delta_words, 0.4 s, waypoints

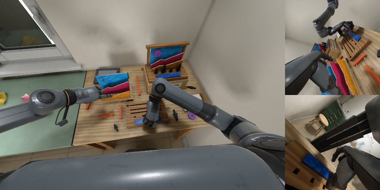R 29 580 198, -37 93 -4, 0 -4 -100, 20, tips 18 22 108, 26 71 109, 6 44 71, -13 40 63. L -227 466 283, -1 86 50, -95 15 -28, 71, tips 17 13 122, 29 -105 124, 6 -44 75, -13 -40 67. Base. Head -4 57. Camera 641, 0 84 54, 100 0 0

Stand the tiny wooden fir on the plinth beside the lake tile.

R left 20 up 50 near 7 tipnear 5 cw 11 tipright 9 close 8t500505500i500493500m500500504r500500504 L right 0 open 1t500500500i500500500m500500500r500500500 B500500500
